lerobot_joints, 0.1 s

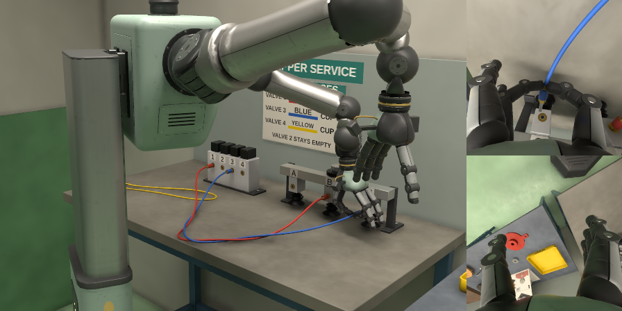R joints 139 67 -132 128 -83 16 55, 403 -357 311, 0 0 -100, 0 100 0, 126, tips 0 -75 145, 23 74 147, 0 74 147, -23 74 147. L joints 77 14 -99 65 -66 -8 74, 613 53 64, 9 -9 -99, -39 91 -12, 1, tips 0 11 128, 23 -75 146, 0 -7 132, -23 -75 146. Torso joints 875. Base. Camera -274 -1223 645, 36 90 -25, 93 -37 0
{"right_j1.pos": 139.5, "right_j2.pos": 67.2, "right_j3.pos": -132.3, "right_j4.pos": 127.7, "right_j5.pos": -83.1, "right_j6.pos": 16.3, "right_j7.pos": 54.7, "right_grip.pos": 100, "right_thumb_x.pos": 0.0, "right_thumb_y.pos": -75.3, "right_thumb_z.pos": 145.1, "right_index_x.pos": 23.0, "right_index_y.pos": 73.7, "right_index_z.pos": 146.7, "right_middle_x.pos": 0.0, "right_middle_y.pos": 73.7, "right_middle_z.pos": 146.7, "right_ring_x.pos": -23.0, "right_ring_y.pos": 73.7, "right_ring_z.pos": 146.7, "left_j1.pos": 76.7, "left_j2.pos": 13.6, "left_j3.pos": -98.8, "left_j4.pos": 65.2, "left_j5.pos": -66.3, "left_j6.pos": -7.6, "left_j7.pos": 74.3, "left_grip.pos": 1, "left_thumb_x.pos": 0.0, "left_thumb_y.pos": 11.2, "left_thumb_z.pos": 128.3, "left_index_x.pos": 23.0, "left_index_y.pos": -75.3, "left_index_z.pos": 146.3, "left_middle_x.pos": 0.0, "left_middle_y.pos": -7.3, "left_middle_z.pos": 131.6, "left_ring_x.pos": -23.0, "left_ring_y.pos": -75.0, "left_ring_z.pos": 146.3, "t1.pos": 874.6, "forward.pos": 0.0, "left.pos": 0.0, "turn_left.pos": 0.0}

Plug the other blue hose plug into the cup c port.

{"right_j1.pos": 139.4, "right_j2.pos": 67.2, "right_j3.pos": -132.2, "right_j4.pos": 127.7, "right_j5.pos": -83.1, "right_j6.pos": 16.3, "right_j7.pos": 54.8, "right_grip.pos": 100, "right_thumb_x.pos": 0.0, "right_thumb_y.pos": -75.3, "right_thumb_z.pos": 145.1, "right_index_x.pos": 23.0, "right_index_y.pos": 73.6, "right_index_z.pos": 146.8, "right_middle_x.pos": 0.0, "right_middle_y.pos": 73.6, "right_middle_z.pos": 146.8, "right_ring_x.pos": -23.0, "right_ring_y.pos": 73.6, "right_ring_z.pos": 146.8, "left_j1.pos": 76.7, "left_j2.pos": 13.8, "left_j3.pos": -98.8, "left_j4.pos": 65.4, "left_j5.pos": -66.3, "left_j6.pos": -7.7, "left_j7.pos": 74.3, "left_grip.pos": 0, "left_thumb_x.pos": 0.0, "left_thumb_y.pos": 3.8, "left_thumb_z.pos": 123.8, "left_index_x.pos": 23.0, "left_index_y.pos": -76.3, "left_index_z.pos": 145.3, "left_middle_x.pos": 0.0, "left_middle_y.pos": 7.9, "left_middle_z.pos": 122.0, "left_ring_x.pos": -23.0, "left_ring_y.pos": -77.0, "left_ring_z.pos": 145.3, "t1.pos": 874.6, "forward.pos": 0.1, "left.pos": 0.1, "turn_left.pos": 0.0}
